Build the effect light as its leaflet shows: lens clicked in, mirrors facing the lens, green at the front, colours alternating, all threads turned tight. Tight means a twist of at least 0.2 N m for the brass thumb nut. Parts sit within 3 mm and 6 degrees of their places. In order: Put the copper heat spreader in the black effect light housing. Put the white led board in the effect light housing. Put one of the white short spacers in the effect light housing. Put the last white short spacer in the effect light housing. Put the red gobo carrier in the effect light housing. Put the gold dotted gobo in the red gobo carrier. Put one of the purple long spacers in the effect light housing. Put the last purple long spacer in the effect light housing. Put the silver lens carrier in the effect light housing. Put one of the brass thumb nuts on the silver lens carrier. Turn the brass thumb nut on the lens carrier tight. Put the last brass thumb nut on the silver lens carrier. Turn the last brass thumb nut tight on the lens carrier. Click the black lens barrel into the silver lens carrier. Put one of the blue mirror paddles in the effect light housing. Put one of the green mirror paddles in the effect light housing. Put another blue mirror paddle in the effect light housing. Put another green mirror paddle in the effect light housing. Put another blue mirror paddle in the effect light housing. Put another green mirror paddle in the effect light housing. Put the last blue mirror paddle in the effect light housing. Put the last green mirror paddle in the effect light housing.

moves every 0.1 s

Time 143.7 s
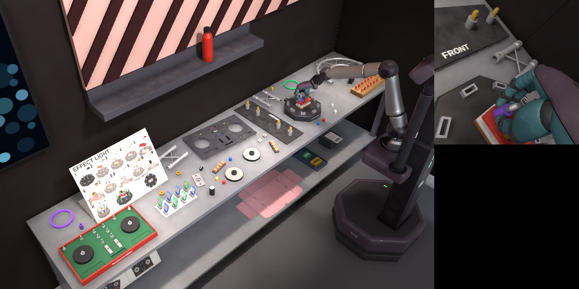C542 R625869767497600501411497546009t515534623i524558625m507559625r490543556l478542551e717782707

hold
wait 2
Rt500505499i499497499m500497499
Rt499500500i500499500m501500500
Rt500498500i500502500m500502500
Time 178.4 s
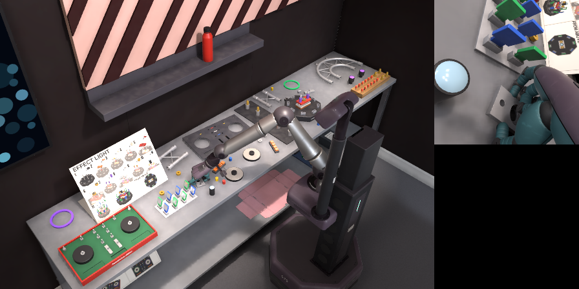C542 R475897618492598518408500461024t516520606i517574607m506544570r490540562l479540555e576796629

R503475502m500500497r500500497l500500498
R510458509500502500500m500500497r500500497l500500498
R521449519500505500500
R535448533500508500500m500500497r500501497l500501498
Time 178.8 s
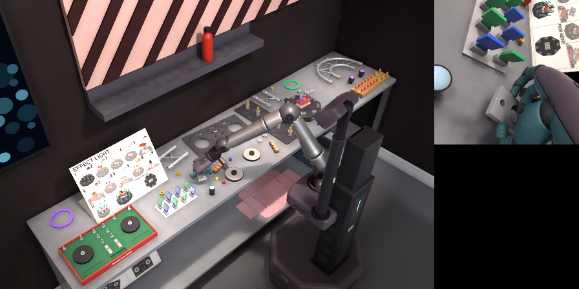C542 R478885622493598518407500464024t517520607i516574607m506544567r491540559l479540553e582791629

R546454545500511500500
R555462553500513500500m500500497
R559469557500515500500m500501498r499501499l500501499
R562474559500515500500
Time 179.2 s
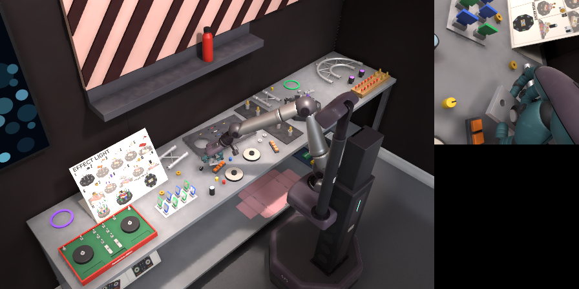C542 R494873638495598519403499477024t517520607i516574607m506544563r490541557l478541551e599782629

R562478560500515499500
R563481561500516499500t500509497r500502499
R564483561500516499500
R564484561500516499500
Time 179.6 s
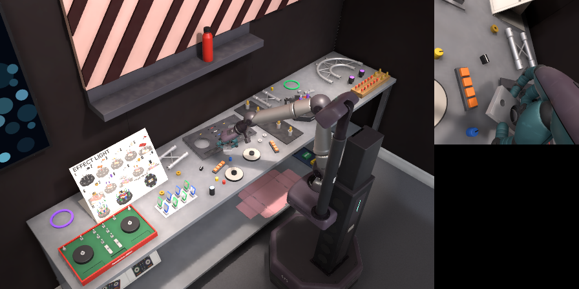C542 R514867657498598519400500494024t517520606i516574607m506545563r490543556l478541551e615777626

R564485561500516500500
R564487561501516500500
R565488561500516500500
R565489561500515499500
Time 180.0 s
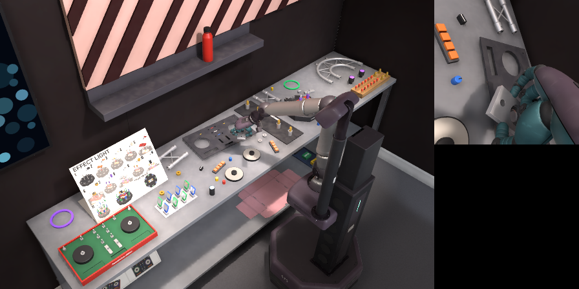C542 R533863676502598520401499511024t517520606i516574607m506545563r490543556l478541551e624775620

R565489562500515499500
R564490562500515499500
R564491562501516500500
R564492562501516500500
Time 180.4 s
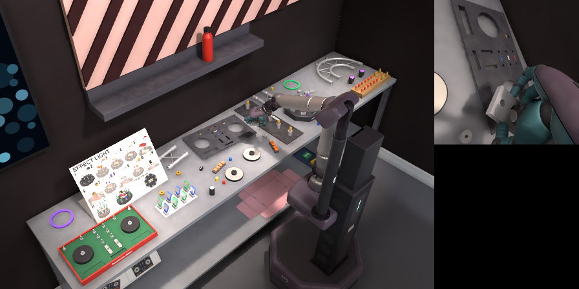C542 R553861696505598519404500527024t517520606i516574607m506545563r490543556l478541551e627774618

R565492562500516500500
R565493562500516500500
R565493562500516500500
R565494562501516500500
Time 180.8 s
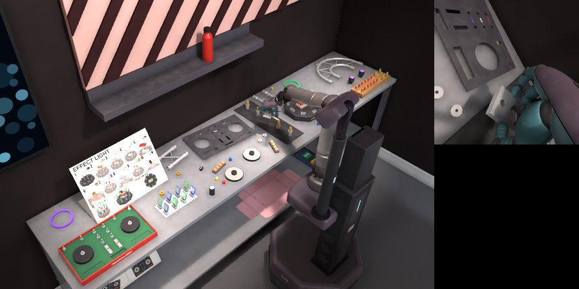C542 R573859716508598518410500544024t517520606i516574607m506545563r490543556l478541551e628775621

R565495562500516499500
R565495562500516499500
R565496562500516500500
R565496562501516500500
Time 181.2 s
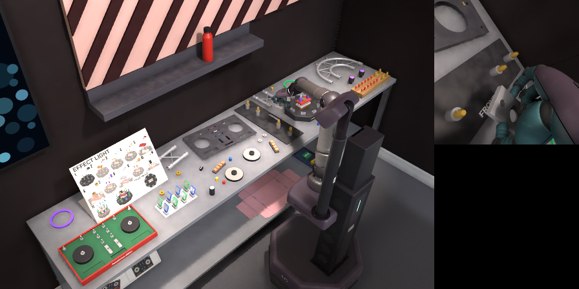C542 R593857735511598515419500558024t517520606i516574607m506545563r490543556l478541551e628777631

R565497562501516500500
R565498562501516500500
R564499561501516500500
R562501559500515500500
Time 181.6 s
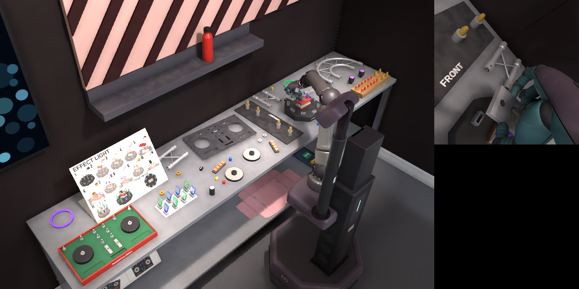C542 R613857755514598514430500571024t517520606i516574607m506545563r490543556l478541551e630781644

R558502555500514499500
R546507544501511499500
R533510531501508499500
R519509517501505500500
